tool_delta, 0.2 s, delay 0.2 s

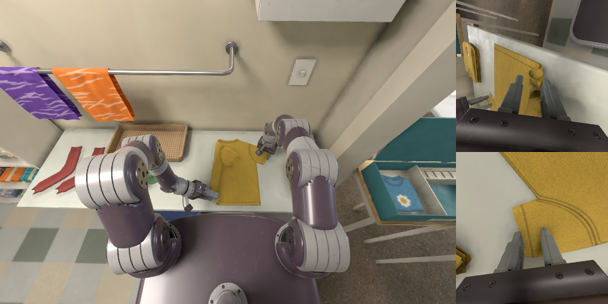R 203 868 532, 0 100 -1, -86 1 51, 31. L -72 840 289, 72 70 -1, -69 72 1, 33. Base. Head 0 57. Camera 883, 0 84 54, 100 0 0

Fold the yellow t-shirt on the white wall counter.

R501500503500500500500 L500498501500500500500 B500500500
